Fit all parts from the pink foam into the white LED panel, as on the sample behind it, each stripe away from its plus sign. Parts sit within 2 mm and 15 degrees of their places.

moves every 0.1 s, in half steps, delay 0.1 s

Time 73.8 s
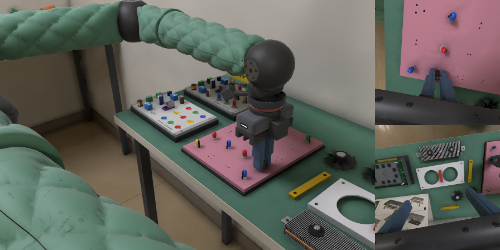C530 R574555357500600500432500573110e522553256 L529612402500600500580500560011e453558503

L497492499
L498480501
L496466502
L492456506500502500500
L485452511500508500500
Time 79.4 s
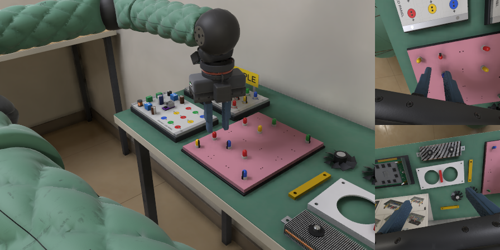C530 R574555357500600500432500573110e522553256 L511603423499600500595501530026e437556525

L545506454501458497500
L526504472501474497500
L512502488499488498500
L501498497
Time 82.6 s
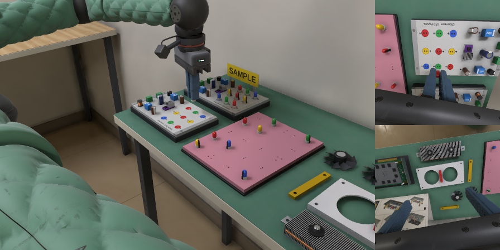C530 R574555357500600500432500573110e522553255 L494601463500600500452500588008e404555551

L489496519
L494500505501496502500
hold
hold
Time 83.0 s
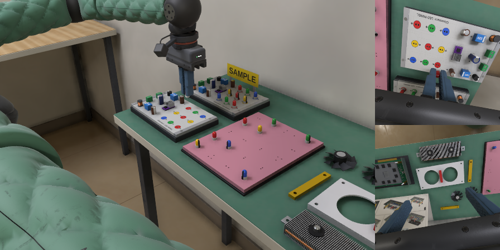C530 R574555357500600500432500573110e522553255 L491601469500600500440500580008e399555554

L498512501
L498528501
L498530501499500498500
L498522501
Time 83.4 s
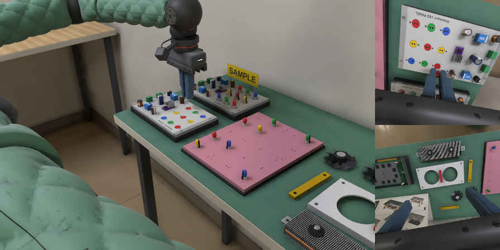C530 R574555357500600500432500573110e522553256 L492605469499600500440500580008e399558554

L497516499
L497512499
L497510499
L498510501
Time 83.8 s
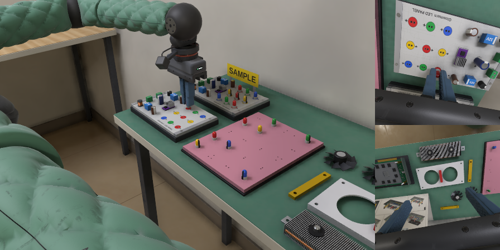C530 R574555357500600500432500573110e522553255 L492609469500600500440500580008e399560554

hold
hold
hold
L498502501500500500514
L498500501502500499509
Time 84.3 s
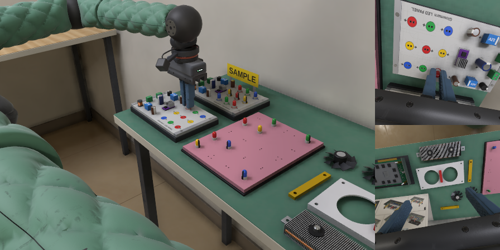C530 R574555357500600500432500573110e522553256 L492610469500600500440500580008e398561554

hold
L497492499
L497476499
L497464499
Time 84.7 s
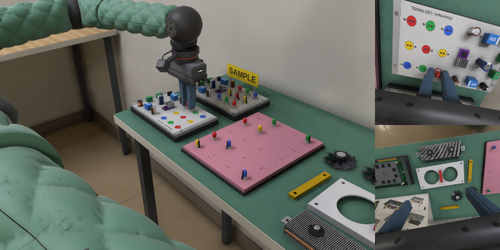C530 R574555357500600500432500573110e522553256 L492610469500600500440500580017e399561554

L503468496
L509478491498500501508
L521486483
L534488473
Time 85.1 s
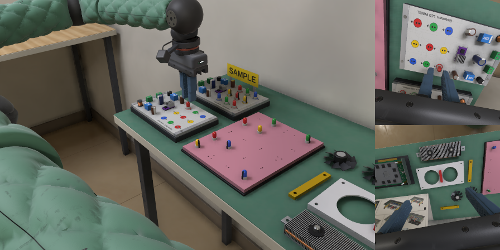C530 R574555357500600500432500573110e522553255 L493604468500600500440500580017e400558553

L551488458e564492463
L565490447e577488452
L577494439e587496441
L583498436
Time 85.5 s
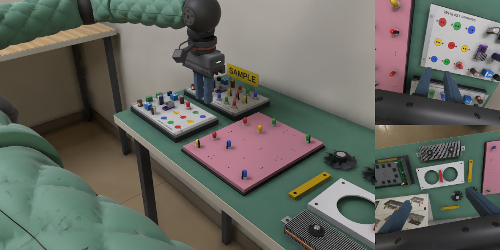C530 R574555357500600500432500573110e522553255 L504602459500600500440500580025e413555546

L583502436
L584504434
L574510441
L563512450
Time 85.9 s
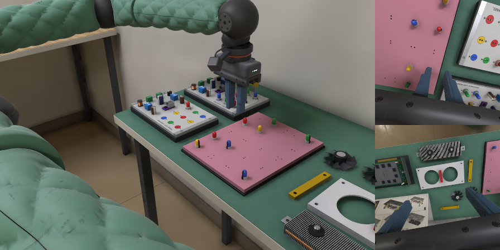C530 R574555357500600500432500573110e522553256 L523603445499600500440500580025e431556531

L544508466e542506453
L527504478
L512500492501500497500
hold
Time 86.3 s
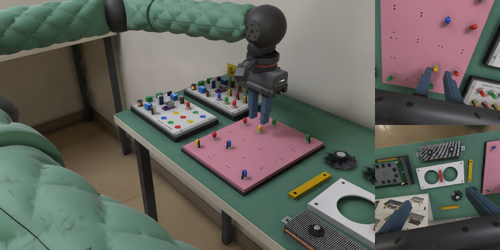C530 R574555357500600500432500573110e522552255 L534605437499600500440500580025e440556522

hold
hold
L496508500
L496520502
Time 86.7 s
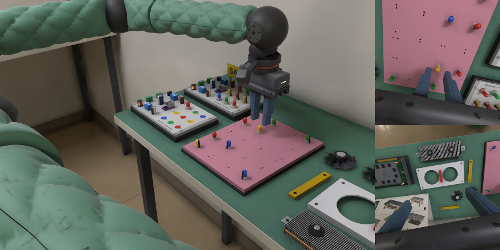C530 R574555357500600500432500573110e522552255 L534606437500600500440500580025e440556521

L498522501
L498518501
L497512499
L497504499499500498475
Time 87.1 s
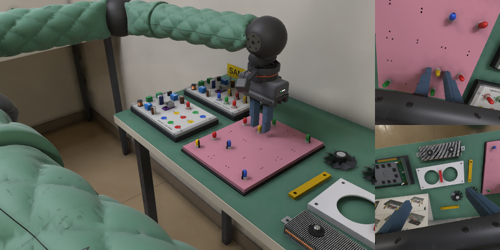C530 R574555357500600500432500573110e522552255 L534611437500600500440500580025e440559521

L497500499
L496498502500500500500
hold
hold
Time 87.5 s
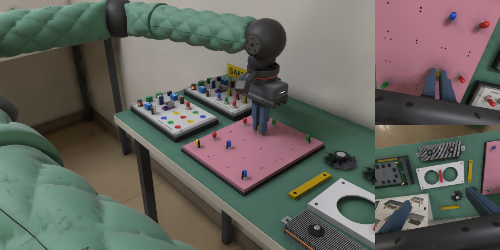C530 R574555357500600500432500573110e522552255 L534612437500600500440500580009e440560522

hold
L497494499
L497480499
L497464499500502500500
L492454502500506500500
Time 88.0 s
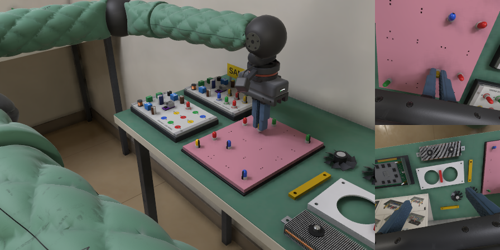C530 R574555357500600500432500573110e522552255 L534609437500600500440500580008e440559521

L484454508500512500500e499476503
L469460515500524500500
L453474522500538500500
L434482534500556500500
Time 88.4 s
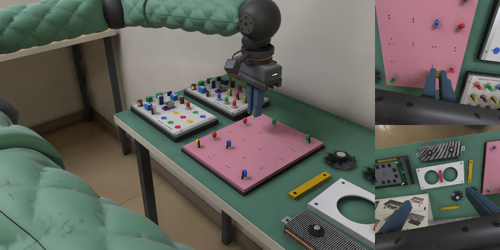C530 R574555357500600500432500573110e522553256 L530601439500600500453500588008e438554524

L416488542498572501500
L402492549499584503500e435504560
L396496552501590502500
L394498553501592502500
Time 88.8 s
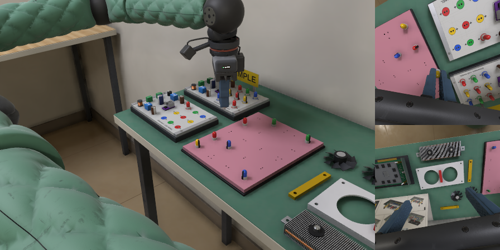C530 R574555357500600500432500573110e522553256 L511599449501600500508500600008e425554537

L396502552501590502500
L403504548501582502500
L422506537499566503500e435508540
Re505502506 L442506528498550501500
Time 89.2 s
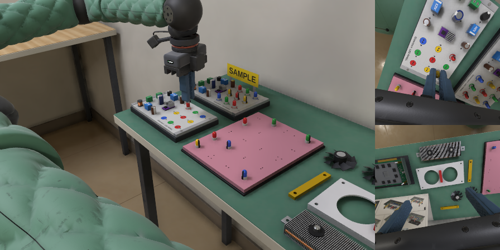C530 R574555357500600500432500574110e522553256 L490600459500600500566500575008e406556550

L464502517500532500500
L482498509501516502500
hold
hold
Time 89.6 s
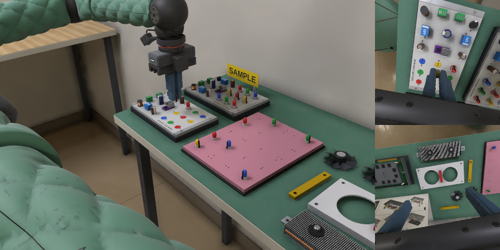C530 R574555357500600500432500573110e522553255 L484601463499600499580501560008e398556554

hold
L496512500501500497500
L496528502
L496530502
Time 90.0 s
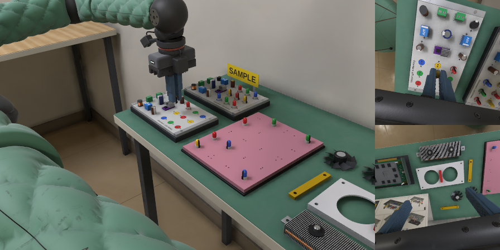C530 R574555357500600500432500573110e522553256 L483603463500600500580500560008e397556555

L498524501
L497516499
L497512499
L497510499
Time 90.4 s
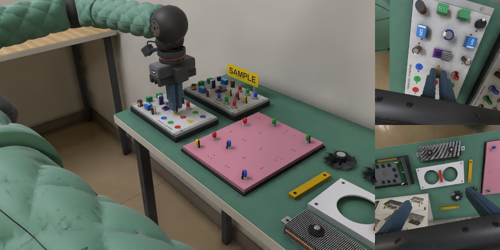C530 R574555357500600500432500573110e522553255 L483609463500600500580500560008e397560555

L498510501
hold
hold
L497502499500500500515
L497500499500500500509
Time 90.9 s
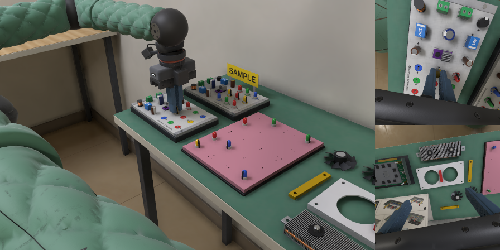C530 R574555357500600500432500573110e522553255 L484610463500600500580500560008e397561555

L497498499
L498492501
L496476502
L497464499
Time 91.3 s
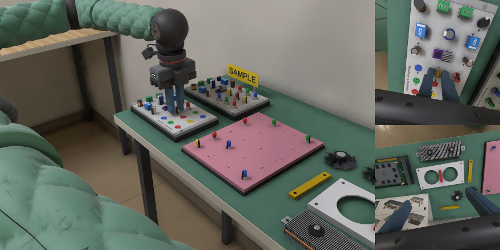C530 R574555357500600500432500573110e522553256 L484610463500600500580500560017e397561555

L502468495
L506480488500500500508
L514486478
L523488465
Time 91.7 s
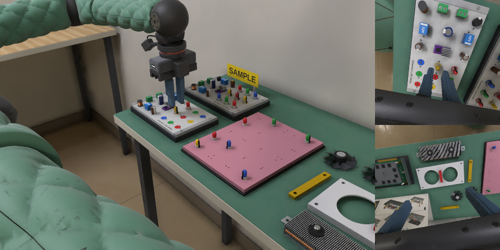C530 R574555357500600500432500573110e522553255 L484604462500600500580500560017e399558554

L537490447
L549490435
L554492423
L558496417e589498435
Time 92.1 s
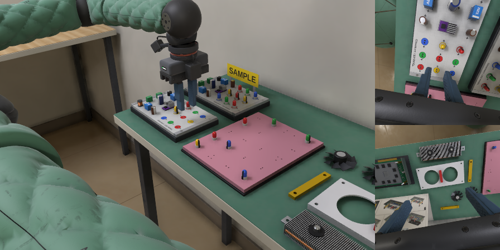C530 R574555357500600500432500573110e522553255 L493602451500600500580500560025e411557547

L558502417e585496433
Re506508508 L558506417
L552512429
L544510439
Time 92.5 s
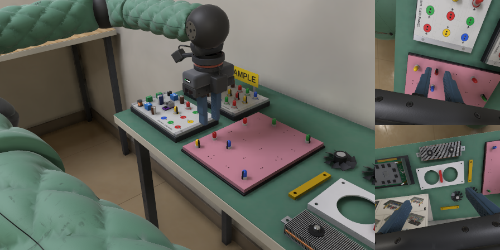C530 R574555357500600500432500573110e522554256 L506603433500600500580500560025e429556533

L529512458
L519504471
L507500488
hold
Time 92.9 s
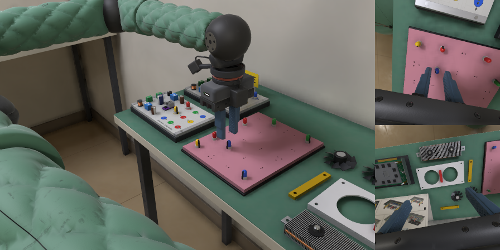C530 R574555357500600500432500573110e522553256 L514606422500600500580500560025e438557523

hold
L498508501
L498520501
L498522501
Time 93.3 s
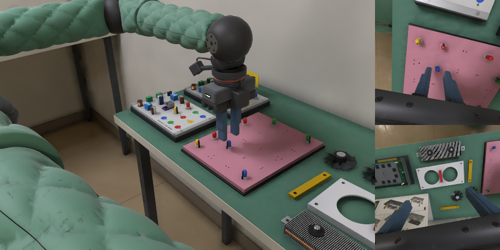C530 R574555357500600500432500573110e522553256 L514607422500600500580500560025e439558523

L498518501
L497510499
L497504499500500500475
hold
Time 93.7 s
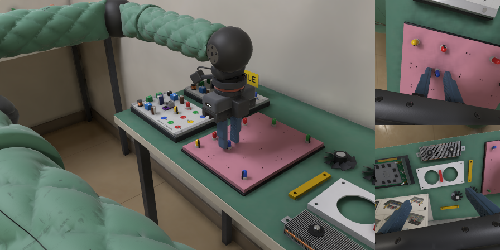C530 R574555357500600500432500573110e522553256 L514611422500600500580500560025e439560523

hold
L496498502
L496496502
L497482499
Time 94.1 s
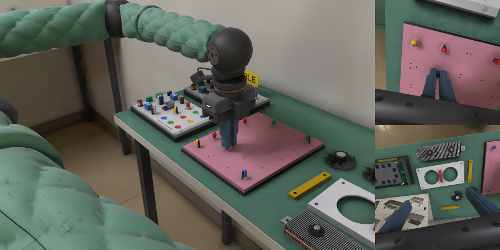C530 R574555357500600500432500573110e522553256 L514612422500600500580500560008e439561523

L496464500
L493454503500504500500
L487452510500512500500
L476462520500524500500
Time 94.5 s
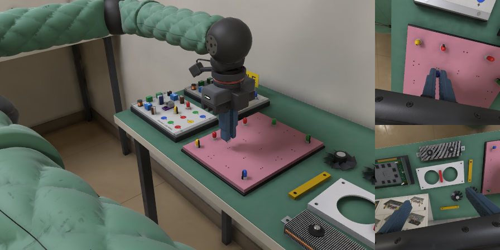C530 R574555357500600500432500573110e522553256 L514606422500600500581500559008e438558523

L465474530500538500500
L449484542500556500500
L434488556500572500500
L425492565500584500500e436500557
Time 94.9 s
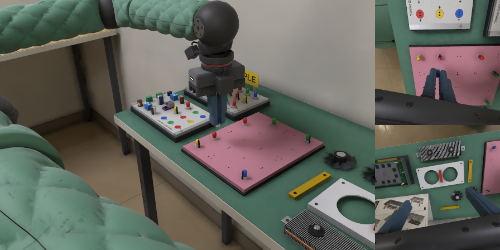C530 R574555357500600500432500573110e522553256 L507600429500600500595500533008e432555530

Re505506506 L420494569501590502500
L420498569501590502500
L422502568500590500500
L429506560500582500500
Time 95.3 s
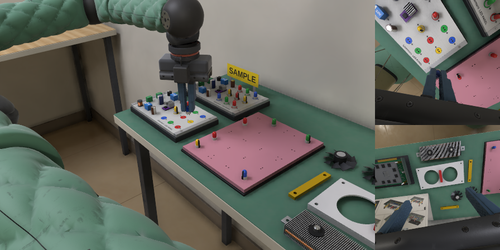C530 R574555357500600500432500573110e522553256 L490599444500600500594500467008e415555544

L439504553501570502500
L456504539501550502500
L471502523500530500500
L485500510500516500500
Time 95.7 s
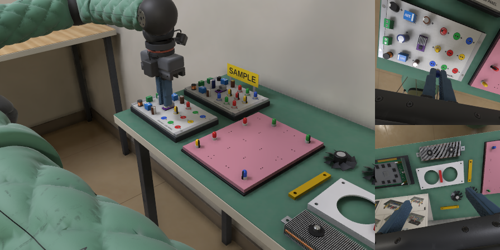C530 R574555357500600500432500573110e522553255 L477601455500600500565500424008e399558554

hold
L498498501
hold
hold
hold
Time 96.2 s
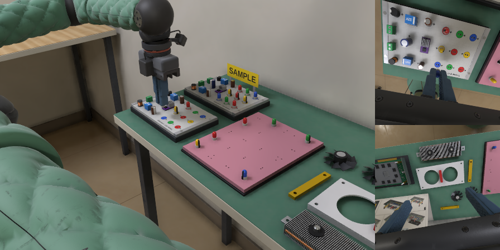C530 R574555357500600500432500573110e522553255 L475601457500600500560500420008e397558555

L497512499
L498526501
L498528501
L497522499
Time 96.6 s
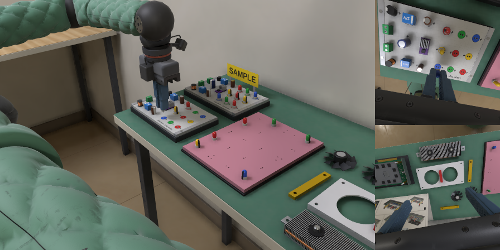C530 R574555357500600500432500573110e522553256 L475605457500600500560500420008e397560555

L497518499
L497514499
L497510499
L498508501
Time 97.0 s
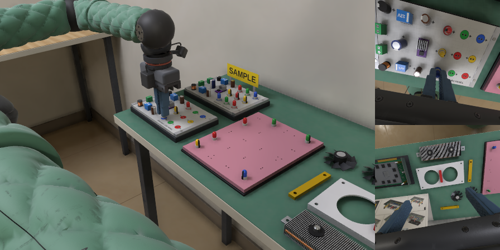C530 R574555357500600500432500573110e522553255 L475609457500600500560500420008e397563555

L498506501
hold
hold
L498502501500500500514
L498500501500500500509
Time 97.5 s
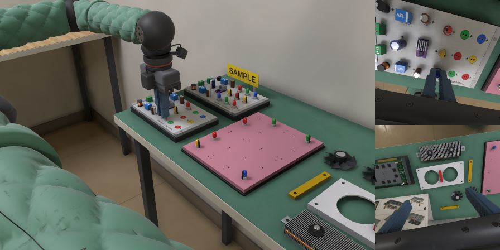C530 R574555357500600500432500573110e522553256 L475610457500600500560500420008e397563555

hold
L496490500
L496476500
L497464499
